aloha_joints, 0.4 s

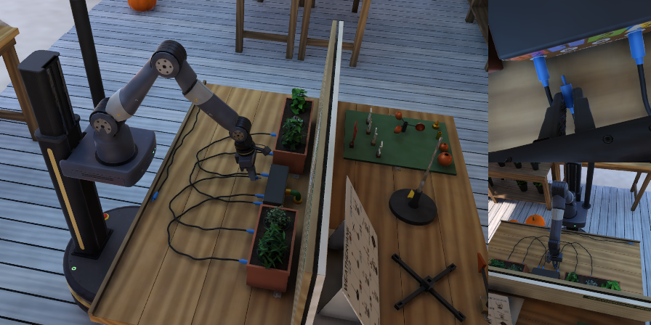R joints -1 47 83 1 35 -3, 602 13 45, 25 1 -97, 5 -100 0, 12. Torso joints 498. Base. Camera 781 -1210 1222, -13 73 -67, 98 20 3
[-0.020, 0.828, 1.443, 0.014, 0.619, -0.045, 0.11, 0.498, 0.000, 0.000, 0.000]

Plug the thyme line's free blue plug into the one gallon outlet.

[-0.021, 0.847, 1.419, -0.001, 0.618, 0.008, 0.00, 0.498, 0.000, 0.000, 0.000]
